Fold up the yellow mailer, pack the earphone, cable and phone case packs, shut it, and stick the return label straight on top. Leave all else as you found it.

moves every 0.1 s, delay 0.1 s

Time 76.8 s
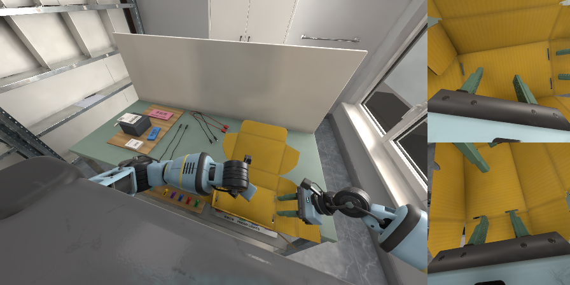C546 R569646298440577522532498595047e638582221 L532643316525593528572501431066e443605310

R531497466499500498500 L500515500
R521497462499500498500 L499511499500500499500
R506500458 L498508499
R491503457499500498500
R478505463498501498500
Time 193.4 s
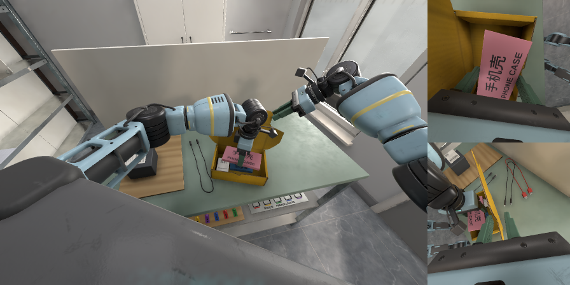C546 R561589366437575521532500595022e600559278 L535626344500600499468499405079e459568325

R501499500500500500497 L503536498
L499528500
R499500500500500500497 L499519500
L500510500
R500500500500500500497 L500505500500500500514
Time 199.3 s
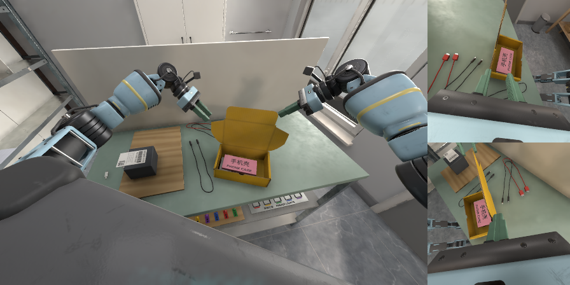C546 R567588366437574522532500595000e600557278 L500591376575563479479492402034e418570323

L536524497499500497494
L542534488
L540532488501499501484
L530524491
L518515494500500500500
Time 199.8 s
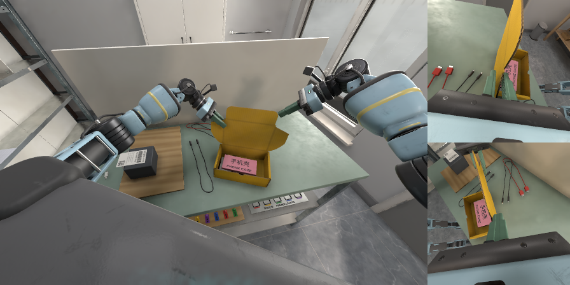C546 R567588366437574522532500595000e600557278 L520605372576562479479491403012e430578323

L507506498
hold
hold
L500500500500500500488
hold
hold
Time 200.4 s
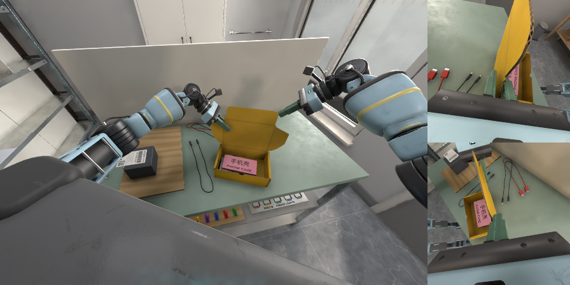C546 R567588366437574522532500595000e600557278 L522607372576561478479492403009e431579323

hold
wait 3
L502500499500501500500
L505500498500503500500
L507500496500504500500
L508500495499505500500
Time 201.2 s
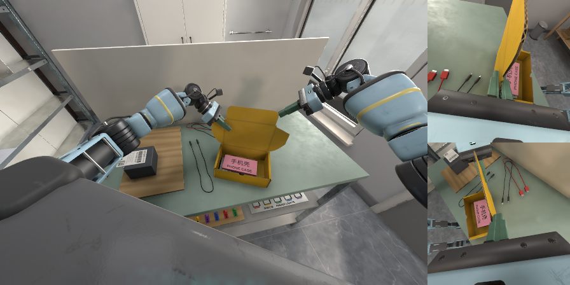C546 R567588366437574522532500595000e600557278 L523607371576561477477492403002e434578324

L509500495499505500500
L509500495500505500500
L508500496500505500500
L506500497500504500500
hold
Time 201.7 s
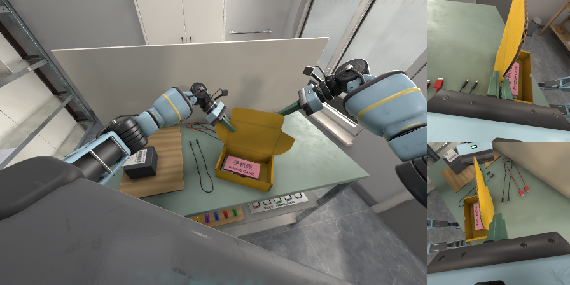C546 R567588366437574522532500595000e600557278 L527607369573561471469492405003e439577324

hold
L500500500499500500500
hold
hold
R489498492
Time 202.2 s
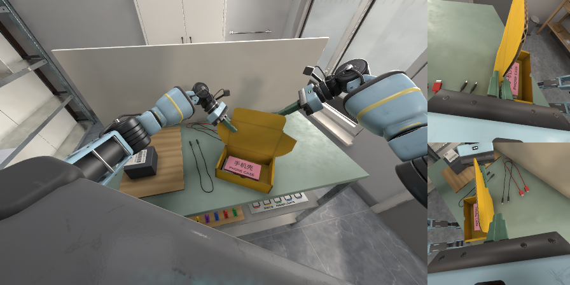C546 R567588366437574522532500595000e600557278 L528607369573561469467492406002e440577325

R478496484
R480497477
R487499473500501500500
R491505474
R492511477
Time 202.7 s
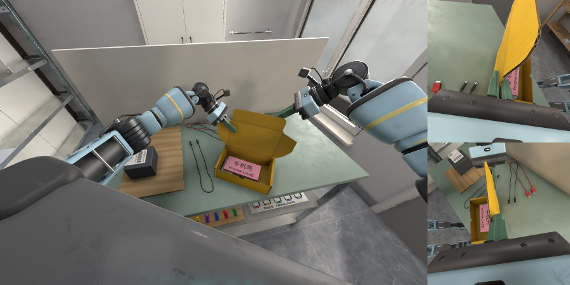C546 R559587357437574523533499594000e610562272 L528607368572562468465492407003e441577325

R493520481
R495528486
R498530493
R500524498 L500500503
R501507500
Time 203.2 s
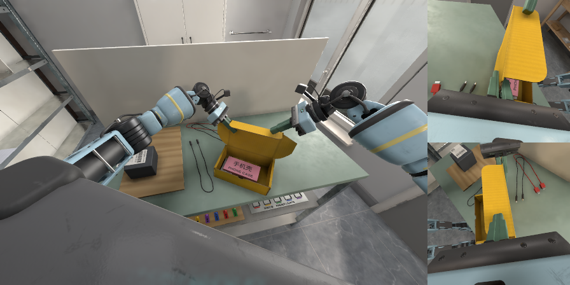C546 R556596349436573523533499594000e616570265 L528607368572562468465492407003e441577325

R503490501499499499510
R513476505498498499507
R525472508497498499508
R535479511497498499500
R540492511497497499504
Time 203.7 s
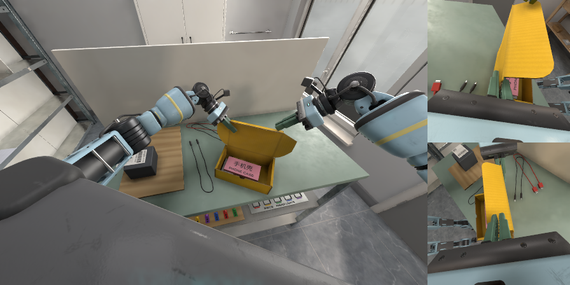C546 R563587351437575519531502595006e615562268 L528607368573561469467491406003e440577325

R541504511497497499500
R538513510497498499503
R525526506497498499500
R513538502497498498503
R504545500498498498500
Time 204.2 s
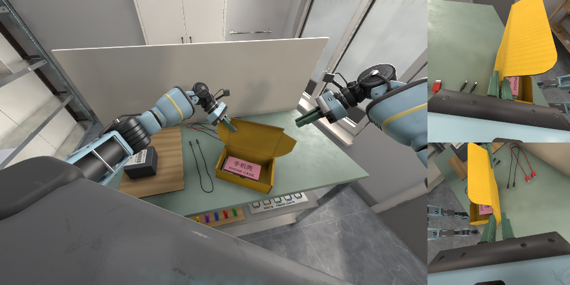C546 R581592356437576512527507596013e609559273 L528607368573561469467491406002e440577325

R499542499498498499500
R499526499
R499509499
hold
hold
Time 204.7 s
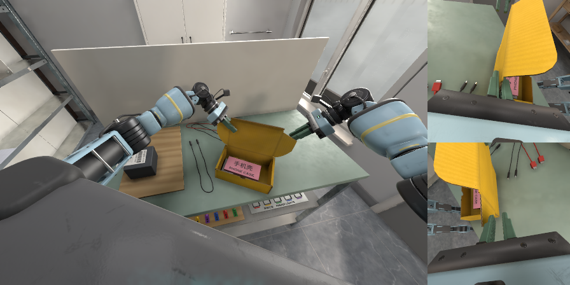C546 R582608355438578508524509597016e605565274 L528607368573561469467492406002e440577324

R497499491500500500504
R493498482500500500522
R491499482
R490499487500500500517
R486499493500501501500
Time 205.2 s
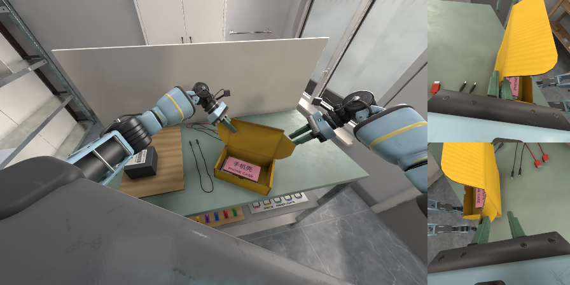C546 R579608350438578509525509596038e613569268 L528607368572561467465492407003e441577325

R483499496500502503506
R481499499501502506500
R482499501502502508500
R482499502503503509500
R482499503503505509494
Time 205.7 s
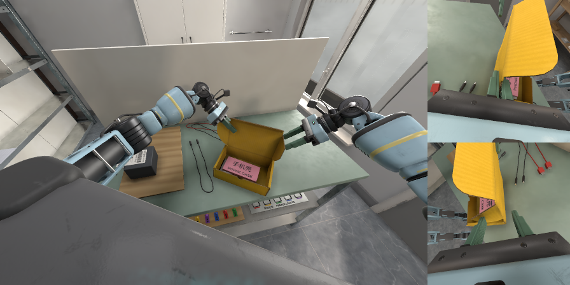C546 R570608348432572514528508596057e616574264 L528607368572562468465491407003e441577325

R481500505503505509500
R480500507503504509477
R484501509502502506500
R489500510501500503475
R495500511
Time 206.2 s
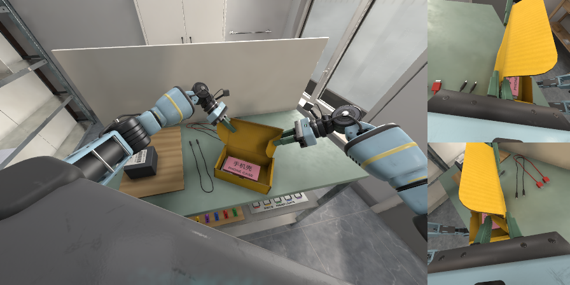C546 R562608352424562522534508594024e613579264 L527607368572561468466492406003e441577325

R498501510500499500492
R500501507500500500494
R500500503500500500492 L501500500500499500520
R500500502 L500498500500500500500
L496496501
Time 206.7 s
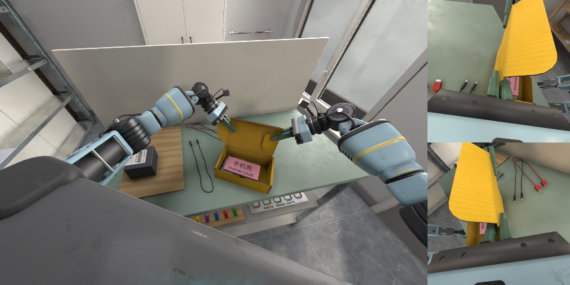C546 R561608355424561521533509594007e610578267 L528607369573561469467492406009e440577325

R501500501 L487489506
L477481510
L472476512
L472476512
L472476513
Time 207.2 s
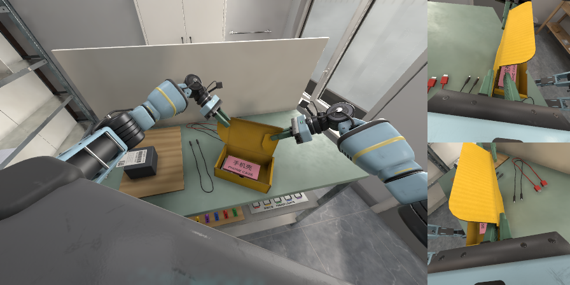C546 R562608355424561521533508594007e610578267 L519599372573561469467492406023e436573325

L472477513500500500492
L482484512502501503500
L495494511505501508492
L504500511507501511500
L505502511508501511492
